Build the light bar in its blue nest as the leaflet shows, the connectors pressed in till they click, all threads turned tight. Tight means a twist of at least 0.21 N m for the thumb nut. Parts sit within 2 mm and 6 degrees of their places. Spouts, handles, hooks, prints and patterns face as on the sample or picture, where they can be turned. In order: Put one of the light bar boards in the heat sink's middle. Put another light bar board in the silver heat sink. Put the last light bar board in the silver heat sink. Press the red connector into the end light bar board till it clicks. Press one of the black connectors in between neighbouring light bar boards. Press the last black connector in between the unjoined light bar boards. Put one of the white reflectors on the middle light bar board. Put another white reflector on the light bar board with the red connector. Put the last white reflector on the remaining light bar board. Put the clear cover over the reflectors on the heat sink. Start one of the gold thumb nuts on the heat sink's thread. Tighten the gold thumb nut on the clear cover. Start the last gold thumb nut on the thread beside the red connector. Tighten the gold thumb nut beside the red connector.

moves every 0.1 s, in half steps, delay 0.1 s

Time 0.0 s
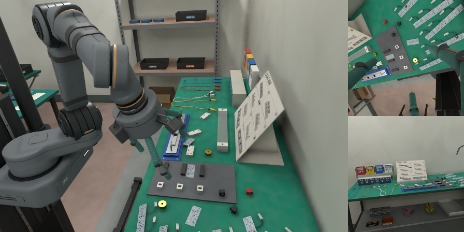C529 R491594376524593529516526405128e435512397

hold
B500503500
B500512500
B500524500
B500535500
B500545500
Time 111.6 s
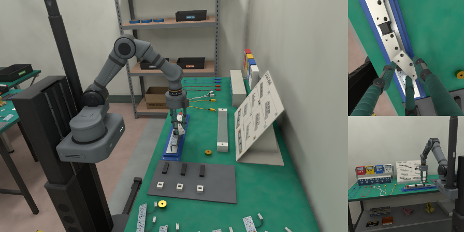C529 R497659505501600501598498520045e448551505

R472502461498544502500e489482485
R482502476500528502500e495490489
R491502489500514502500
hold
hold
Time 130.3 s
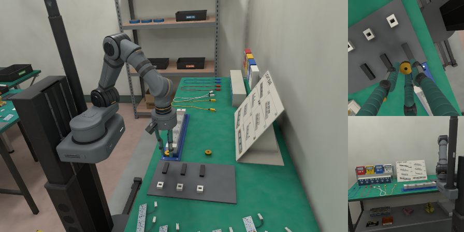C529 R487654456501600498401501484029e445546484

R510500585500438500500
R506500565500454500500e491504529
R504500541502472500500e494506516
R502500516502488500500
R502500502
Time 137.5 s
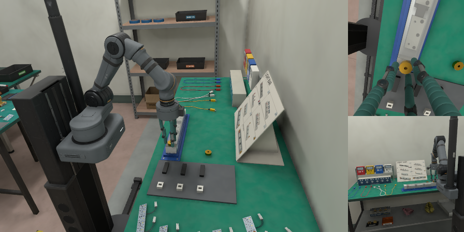C529 R489657477501600499559500581035e444548492

R502500500500390500500
R502500500500390502500
R498500500498390502500
R498500500500388500500e496504500
R500500500500390500500
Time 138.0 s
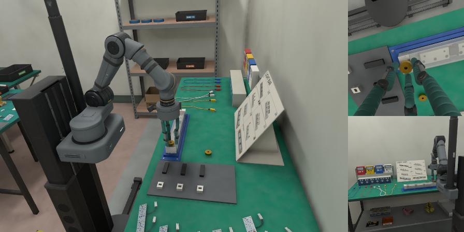C529 R489657477501600499460501591035e445547493

R500500500500390500500
R500500498500390502500
R500500498498390502500
R500500500498390500500
R500500502500390500500e498504500
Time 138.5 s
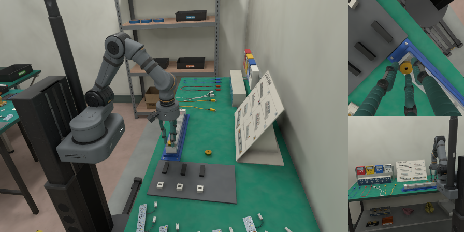C529 R489657476500600499401501510035e445547492

R500500500500390502500
R500500500500414500500
R500500500500458500500
R500500500
hold
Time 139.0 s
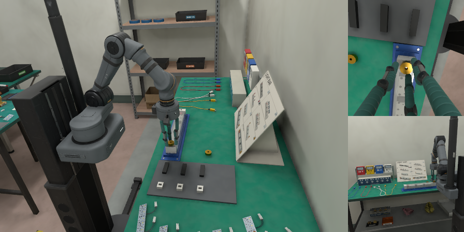C529 R489657476501600499424500435036e444547492

R500500500500502500491
hold
R500500500500500500500
hold
hold
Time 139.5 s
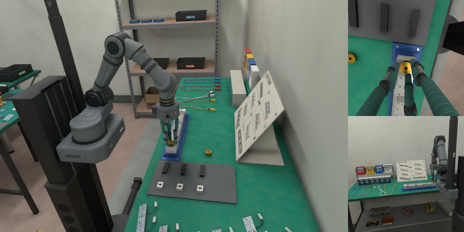C529 R489657477501600499424500435030e444547493

R500500498500500500496
hold
hold
R500500498500546500490
R500500498500594500500
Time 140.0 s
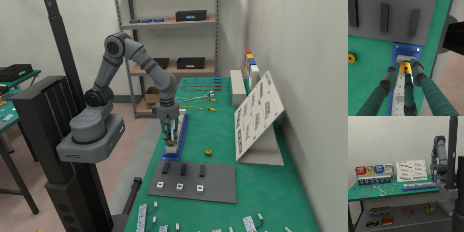C529 R489657477501600499424500435029e444547492

R500500498500610500500
R500500498500612498500e496504500
R500500498500610498500
R500500498500610498500
R500500500500610498500
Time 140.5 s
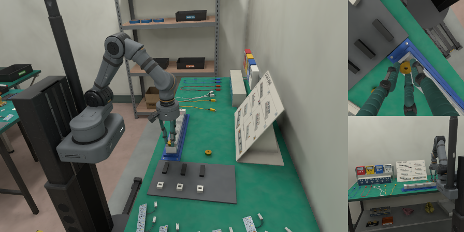C529 R489657477500600499404501526028e444547492

R500500500500610498500
R500500500500610498500
R500500500500612498500e494504499
R500500500500610498500
R500500500500610498500
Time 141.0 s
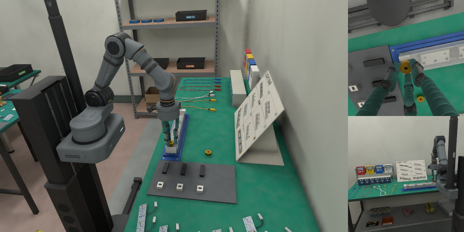C529 R489657476500600500475500597028e445548492

R500500500500610498500
R502500500500610498500
R500500500498612498500e496506502
R502500500498610498500
R502498500498610498500
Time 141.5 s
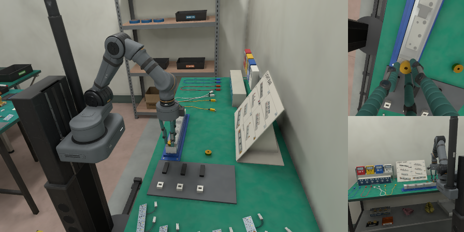C529 R489657476500600500571500570028e444548492

R502498500498610498500
R502498500498610498500
R502498500498608498500
R502498500498610498500
R502498500498610500500e494502503
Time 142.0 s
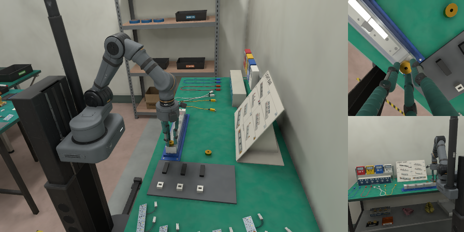C529 R489657476500600500597500474028e444548492

R502498500498612500500
R502498500498610498500
R502498500498610498500
R502498498500610500500
R502498498500612500500e496504500
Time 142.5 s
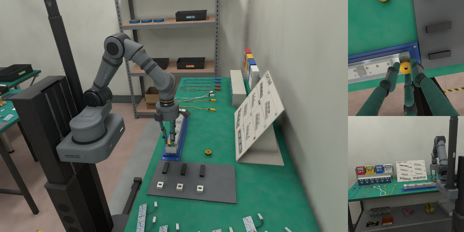C529 R489657477501600500526500403028e444548492

R502498498500602500500
R500498496500564498500
R500498496500522500500
hold
hold
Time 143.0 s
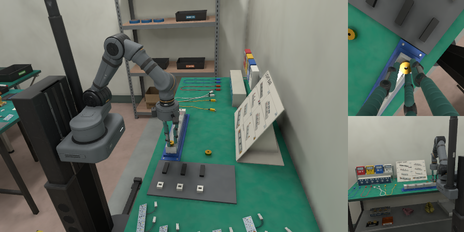C529 R489657477500600500457500410028e444548492

R500498496500498500510
R500498496500498500507
hold
hold
R500500502500492500500
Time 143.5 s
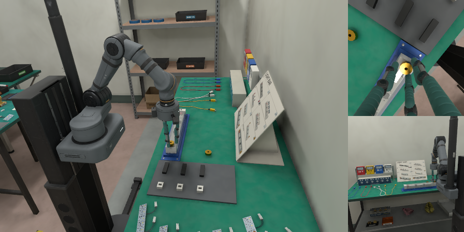C529 R489657476501600500457500410036e444548492

R500500504498454500500
R500500502498412500500
R500500500500394500500
R500500500500390502500
R500500500500390502500e498506500
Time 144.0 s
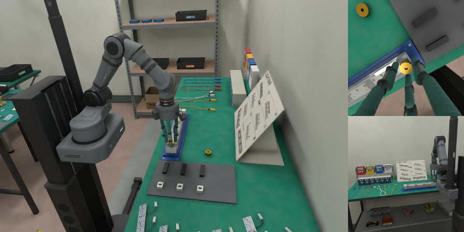C529 R489657476501600499521499402036e444548493

R500500500500390500500
R498500500500388500500
R500500500500390500500
R502502500500392502500
R500500500500390502500
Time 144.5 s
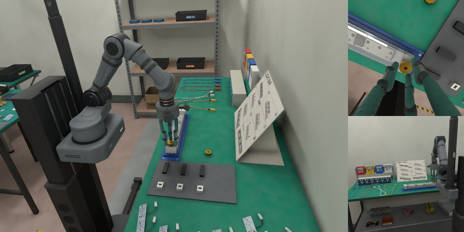C529 R489657476501600499591499460036e444548492

R498500500500390500500
R500500500500390500500e496504500
R500500500500390500500
R500500500500390500500
R500500500500390502500
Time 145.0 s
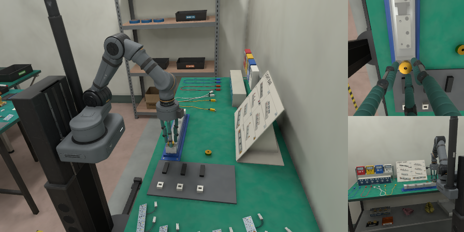C529 R489657476501600499581500559036e444548492

R500500500500390502500
R500500500500388500500
R500500500500388500500e496504500
R500500500500390502500
R500500500500390500500
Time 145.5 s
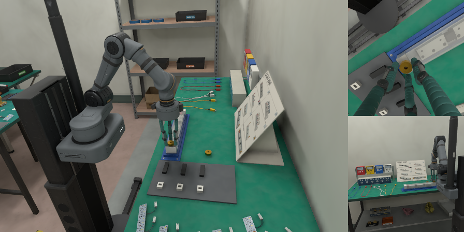C529 R489657476501600499489501599036e444548492

R500500500500390500500
R500500500498390500500
R500500500498390500500
R500500500500390502500
R500500500500392502500e498504500
